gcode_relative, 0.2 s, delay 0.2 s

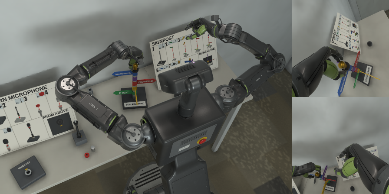R 381 -222 498, 33 70 -64, 90 -43 0, 26, tips 15 18 124, 15 76 126, 6 43 74, -10 40 66, -21 39 60. L 449 9 303, 0 1 -100, -48 87 1, 36, tips 15 -21 124, 23 -73 125, 6 -72 126, -10 -41 66, -21 -39 58. Base. Camera -491 480 1590, 48 -28 -83, -44 -90 5

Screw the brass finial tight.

T1 G91 G1 X0.0 Y0.0 Z0.0 A0.0 B0.0 C0.0 S26.1
T2 G91 G1 X0.4 Y-0.3 Z-0.3 A0.0 B-0.1 C19.4 S36.1
